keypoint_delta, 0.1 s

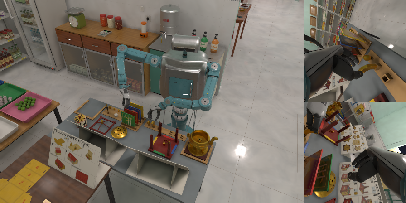R -228 1157 1321, -23 92 -33, 50 -18 -85, 28, tips 15 25 124, 20 68 125, 4 68 125. L 2 1292 1314, -20 91 -38, 89 0 -45, 28, tips 15 -25 124, 21 -68 125, 4 -69 125. Base. Camera 1404, 0 64 77, 100 1 0

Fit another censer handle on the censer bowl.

R500500500498501504503499496t500500500 L501513500496501502504501498t500499500i500501500m500501500 B500500500
